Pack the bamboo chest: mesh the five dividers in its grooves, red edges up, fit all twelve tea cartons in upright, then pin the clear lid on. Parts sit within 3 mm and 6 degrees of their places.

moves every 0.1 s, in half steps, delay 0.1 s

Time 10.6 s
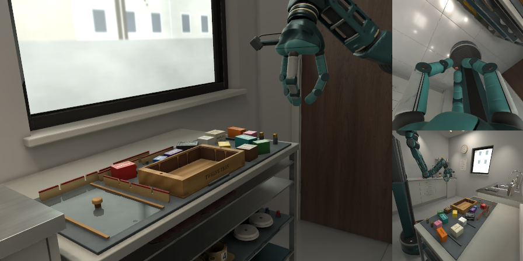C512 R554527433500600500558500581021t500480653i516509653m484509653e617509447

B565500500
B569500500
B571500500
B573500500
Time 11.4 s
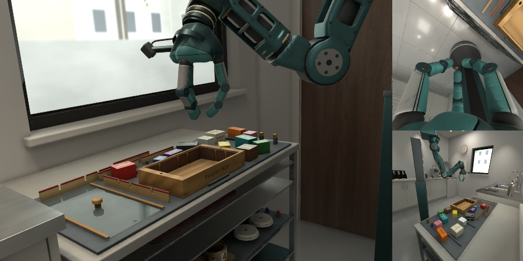C512 R498528413500600500558500581021t500480653i516509653m484509653e562509427

B566500500
B562500500
B557500500
B551500500
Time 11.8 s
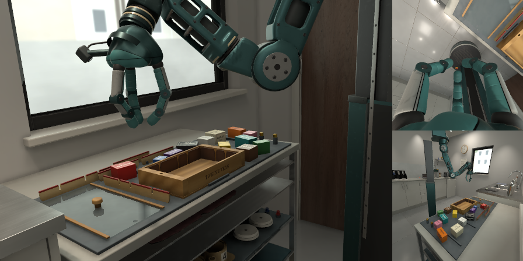C512 R472528403501600500558500581021t500480653i516509653m484509653e535509417

B545500500
B539500500
B531500501
B524500501
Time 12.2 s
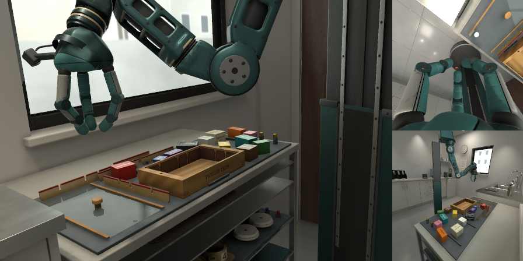C512 R453528397501600500558500581021t500480653i516509653m484509653e517509410

R504498502 B516500500
B508500500
B502500497
B500500490
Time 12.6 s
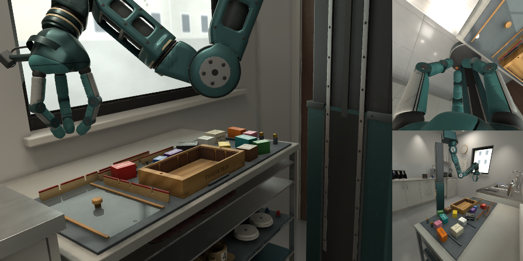C512 R446528394501600500558499581021t500480653i516509653m484509653e510509408

B499500479
R499500502 B499500469
B500500461
B501500453
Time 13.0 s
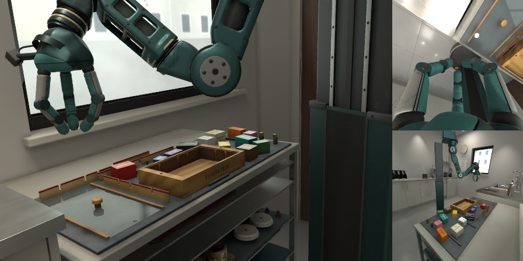C512 R446527400500600500562500578021t500480653i516509653m484509653e509509410

R499500502 B500500445
B500500437
B500500431
B500500426
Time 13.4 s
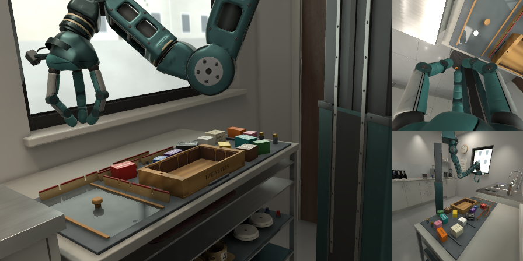C512 R444528418501600500574500567021t500480653i516509653m484509653e509509418

B500500423
B500500420
R500500500 B500500417
B500500416
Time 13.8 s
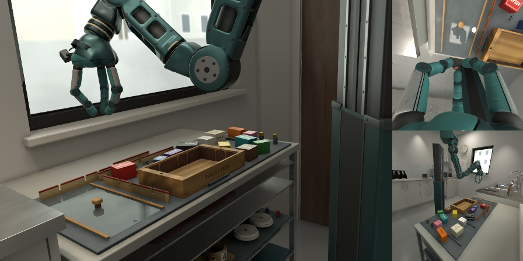C512 R448528444500600500587500549021t500480653i516509653m484509653e511509429

R502500501 B500500417
B500500418
B500500420
B500500425
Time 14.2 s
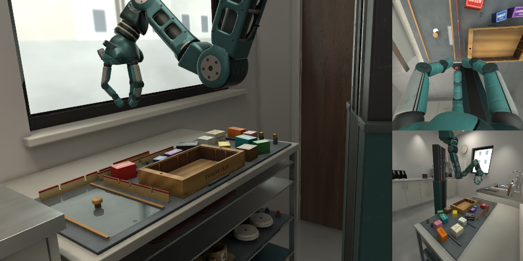C512 R459528470500600500596500526021t500480653i516509653m484509653e517509441

B500500430
B500500436
B500500442
B500500450
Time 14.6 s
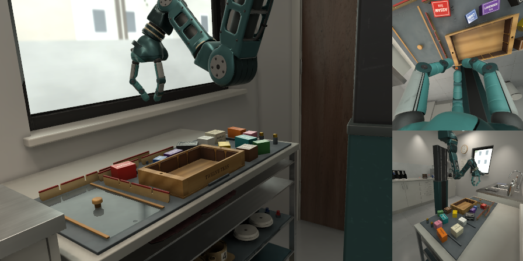C512 R473528490500600500600500506021t500480653i516509653m484509653e523509449

B500500458
R498500499 B500500467
B500500476
B500500486
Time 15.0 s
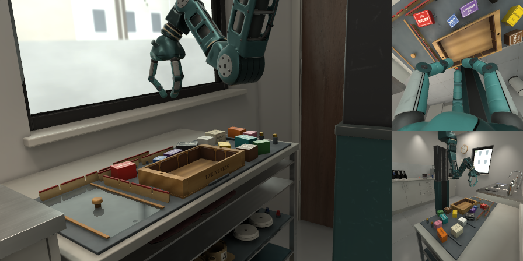C512 R484528501500600500600500492021t500480653i516509653m484509653e528509453

R497500497
hold
hold
hold
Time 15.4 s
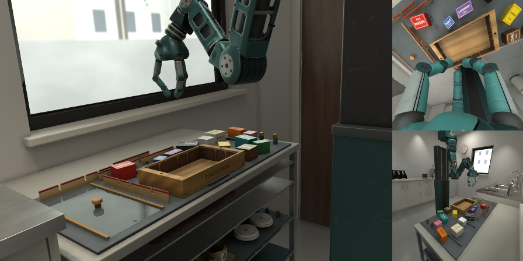C512 R486528502500600500599500490021t500480653i516509653m484509653e529509454

hold
R494498499
R483498499500498500500
R459498494500492500500
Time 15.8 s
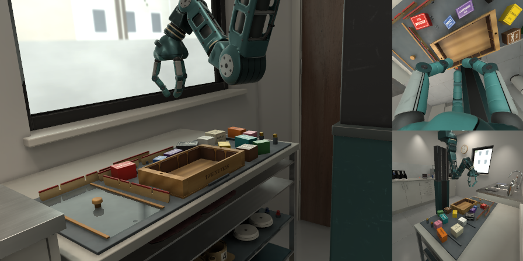C512 R485527502500600500600500490021t500480653i516509653m484509653e529509454

R430500490500486500500
R400500487500482500500
R381498485500480500500
R373498484501480503500
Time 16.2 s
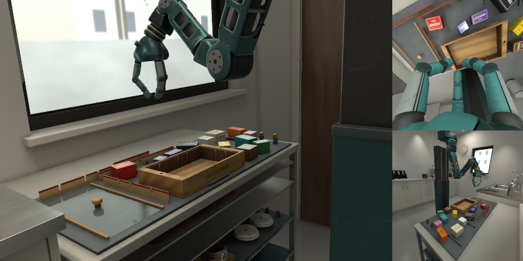C512 R468527500501600499600499501021t500480653i516509653m484509653e522506456

R370500482501478503500
R370500482501476503500
R369498484501478503500
R371498485501478503500
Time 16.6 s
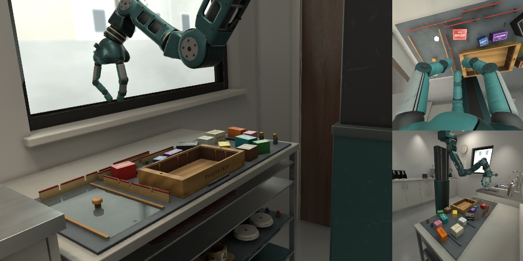C512 R441527496501600500598499517021t500480653i516509653m484509653e506498460

R375498485499478502500
R392500486499482502500
R415500490501486503500
R445498495501490503500
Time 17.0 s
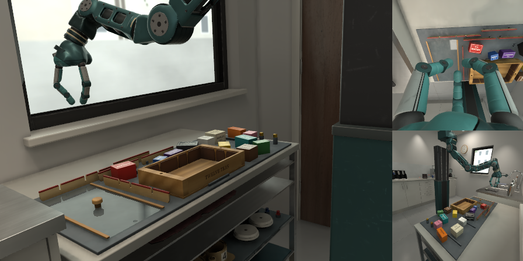C512 R416528493501600499595499531021t500480653i516509653m484509653e489483463

R474498499
R491498500
R500500500
hold
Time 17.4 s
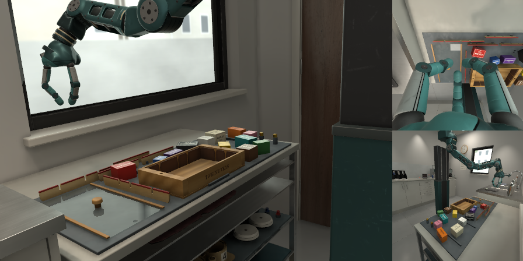C512 R411527492501600500594500534021t500480653i516509653m484509653e483476464

hold
hold
hold
R500502500
R500510500e500512500
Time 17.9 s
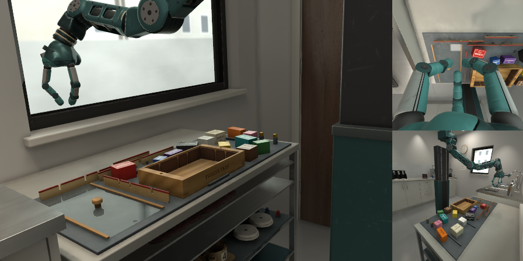C512 R411527492500600500594500534021t500480653i516509653m484509653e483477464

R500520500e500524500
R500532500e500534500
R500540500e500540500
R500550500e501546498
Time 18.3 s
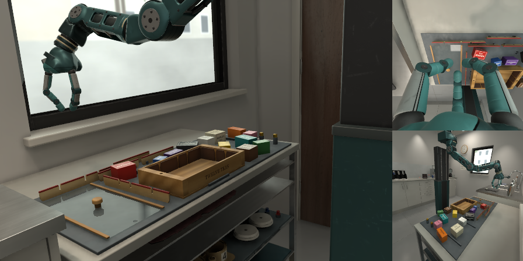C512 R411533492500600500594500534021t500480653i516509653m484509653e483481464

R500558500e503548499
R500552500e500546500
R500548500e500546500
R500544500e500546500
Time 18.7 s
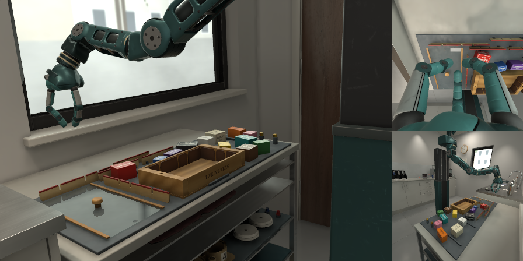C512 R411544492500600500594500534021t500480653i516509653m484509653e483491464

R500544500e500544500
R500544500e500544500
R500540500e500544500
R500544500e500544500
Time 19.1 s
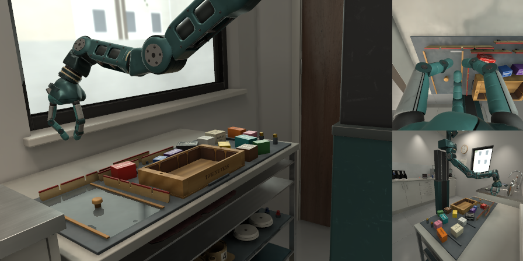C512 R411554492500600500594500534021t500480653i516509653m484509653e483500464

R500542500e500544500
R500544500e500544500
R500542500e500544500
R500542500e500544500
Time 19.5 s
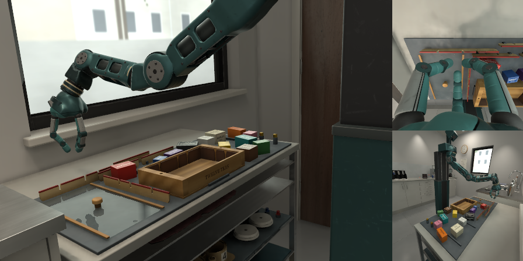C512 R411563492500600500594500534021t500480653i516509653m484509653e483510464

R500544500e500544500
R500544500e500544500
R500544500e500544500
R500538500e500544500
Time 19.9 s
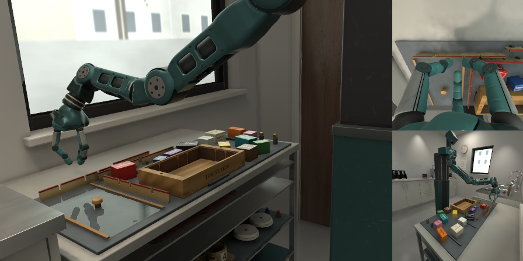C512 R411572492500600500594500534021t500480653i516509653m484509653e483519464

R500530500e500542500
R500518500e500528500
R500508500
hold
